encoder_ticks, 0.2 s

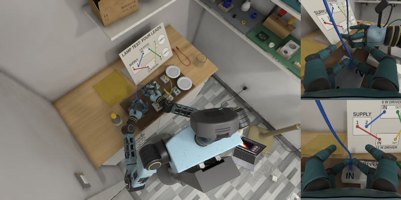R joints 13 6 -53 92 -48 -38 153, 536 73 99, 92 33 -23, 34 -94 1, 66, tips 19 -41 131, 19 41 131, -19 9 127, -19 -9 126. L joints -27 28 0 124 76 -35 36, 437 154 116, 70 -65 -30, -68 -73 0, 66, tips 19 41 131, 19 -41 131, -19 -9 127, -19 8 126. Torso joints 825. Base. Camera 35 256 1260, 33 -14 -94, -39 -92 0
2193,2111,1444,3092,1505,1616,3792,66,19,-41,131,19,41,131,-19,9,127,-19,-9,126,1746,2368,2051,3460,2916,1648,2453,66,19,41,131,19,-41,131,-19,-9,127,-19,8,126,825,0,0,2048

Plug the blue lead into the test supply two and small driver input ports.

2193,2108,1445,3080,1500,1621,3798,66,19,-41,130,19,41,131,-19,-5,119,-19,5,119,1752,2367,2046,3448,2920,1648,2447,66,19,41,131,19,-41,131,-19,4,120,-19,-5,120,825,0,0,2048
